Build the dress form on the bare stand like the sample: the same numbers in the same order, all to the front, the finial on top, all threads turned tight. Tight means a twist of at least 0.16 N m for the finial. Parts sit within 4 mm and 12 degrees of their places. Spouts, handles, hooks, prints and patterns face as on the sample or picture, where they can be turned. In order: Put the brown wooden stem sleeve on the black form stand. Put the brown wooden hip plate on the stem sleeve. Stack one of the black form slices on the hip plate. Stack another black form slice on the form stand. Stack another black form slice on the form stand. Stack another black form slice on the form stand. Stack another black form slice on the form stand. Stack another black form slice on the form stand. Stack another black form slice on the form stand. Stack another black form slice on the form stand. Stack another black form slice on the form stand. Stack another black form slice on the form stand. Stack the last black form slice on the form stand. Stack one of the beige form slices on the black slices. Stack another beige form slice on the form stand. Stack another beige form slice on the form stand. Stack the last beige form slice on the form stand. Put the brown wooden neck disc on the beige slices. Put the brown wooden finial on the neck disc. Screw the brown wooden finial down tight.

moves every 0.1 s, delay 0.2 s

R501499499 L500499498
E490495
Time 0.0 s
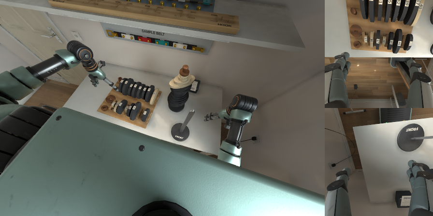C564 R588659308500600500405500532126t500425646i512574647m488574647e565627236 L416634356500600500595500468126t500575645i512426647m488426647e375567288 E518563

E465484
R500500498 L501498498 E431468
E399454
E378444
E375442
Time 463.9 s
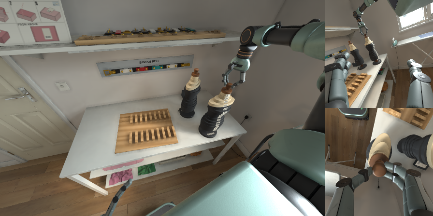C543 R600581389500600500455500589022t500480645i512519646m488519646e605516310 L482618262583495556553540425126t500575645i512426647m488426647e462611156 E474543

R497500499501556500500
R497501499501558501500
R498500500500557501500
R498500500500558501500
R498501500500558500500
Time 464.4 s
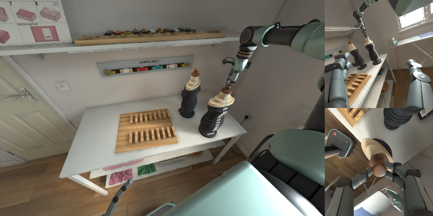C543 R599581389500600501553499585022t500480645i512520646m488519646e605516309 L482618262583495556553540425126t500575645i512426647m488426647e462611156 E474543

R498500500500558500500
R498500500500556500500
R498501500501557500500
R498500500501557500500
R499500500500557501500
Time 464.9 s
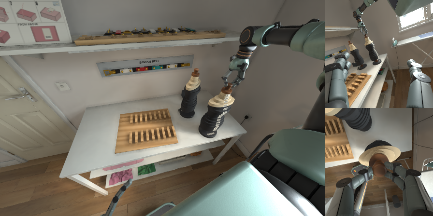C543 R599581389500600500600500508022t500480645i512520646m488519646e604515310 L482618262583495556553540425126t500575645i512426647m488426647e462611156 E474543

R499501501500557501500
R499500500500552500500
R499500500500533500500
hold
hold
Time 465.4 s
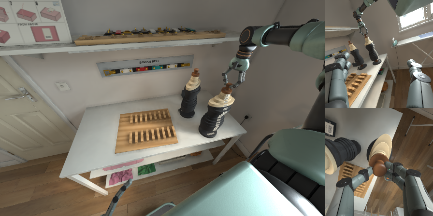C543 R599581389500600500551500414022t500480645i512520646m488519646e604515310 L482618262583495556553540425126t500575645i512426647m488426647e462611156 E474543

R499500500501500500500
hold
R499500500500500500500
hold
hold
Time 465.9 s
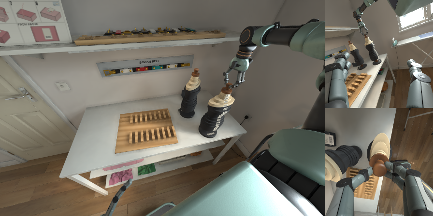C543 R599581390500600501541501409022t500480645i512520646m488519646e604515310 L482618262583495556553540425126t500575645i512426647m488426647e462611156 E474543

R499500499500498500500t500520491i500482493m500484494
R499500499500497500500t500507497i500494498m500494498
R499500500500496500500t500499500i500501500m500501500
R499500500501492500500t500498500i500502500m500502500
R499500499501476500500t500497500i500503500m500503500
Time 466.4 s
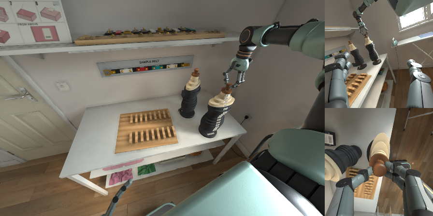C543 R599581389500600500542500409023t500479645i512520646m488519646e604515310 L482618262583495556553540425126t500575645i512426647m488426647e462611156 E474543

R499500499500458500500t500496500i500503500m500504500
R499500499500449499500t500494500i500505500m500506500
R499499499500448499500i500505500m500507500
R499498498500447500500i500503500m500504500
R499498497500447500500
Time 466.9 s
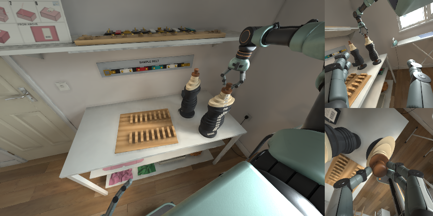C543 R599581389500600500582500442033t500474645i512525646m488524646e604515310 L482618262583495556553540425126t500575645i512426647m488426647e462611156 E474543

R499498497500446500500
R500499498500447500500
R500499498500448500500
R500499498500448500500
R499498498500447499500m500500501
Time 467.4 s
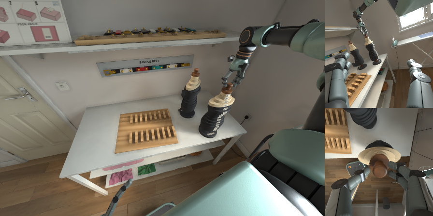C543 R599581389500600500594500535040t500471645i512528646m488528646e605515310 L482618262583495556553540425126t500575645i512426647m488426647e462611156 E474543

R499498498500447499500
R500498498500447500500
R500499498500447500500m500499500
R500499499500447500500
R500499499500447500500
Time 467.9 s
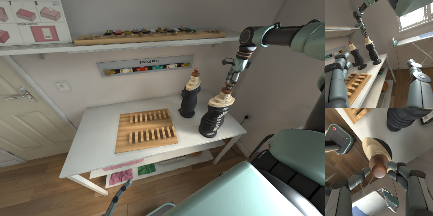C543 R599581389500600500525499597040t500471645i512528646m488528647e605516309 L482618262583495556553540425126t500575645i512426647m488426647e462611156 E474543

R500498499500447499500
R500498499500448499500
R499498499500448500500
R499499499500447500500
R500499499500448499500
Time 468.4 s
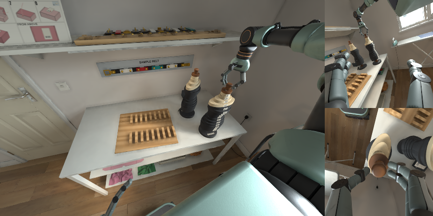C543 R599581389500600501436500577040t500471645i512528646m488528647e605516309 L482618262583495556553540425126t500575645i512426647m488426647e462611156 E474543

R500499499500447499500
R499499499500447500500
R499498499500447500500
R499498499500447499500
R499499499500450499500
